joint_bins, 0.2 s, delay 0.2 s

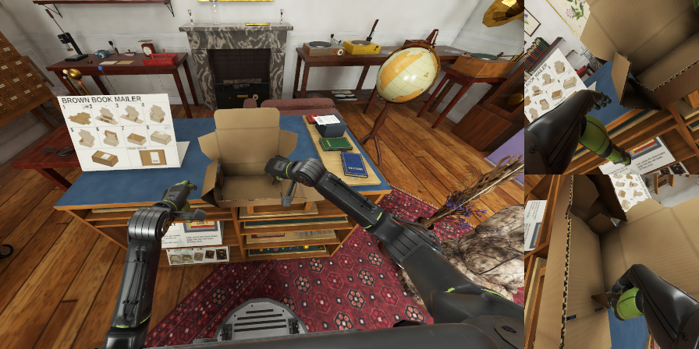R joints 39 30 -47 102 32 -55 -10, 560 -88 883, 46 -10 -88, 54 82 19, 0, tips 10 43 121, 16 53 126, 6 45 63, -10 43 56, -22 42 51. L joints 0 12 -4 128 3 -73 11, 460 219 875, 30 0 -95, -95 -1 -30, 96, tips 16 12 123, 22 -105 124, 4 -106 125, -13 -107 122, -28 -104 103. Torso joints 419. Base. Head -4 47. Camera 98 -5 1393, 68 -5 -73, -7 -100 0

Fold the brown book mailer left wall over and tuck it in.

128 128 128 128 128 127 128 0 128 128 128 128 128 128 128 128 128 128 128 128 128 128 128 138 128 108 129 110 114 150 255 128 128 128 128 128 128 128 128 128 128 128 128 128 128 128 127 128 128 128 128 128
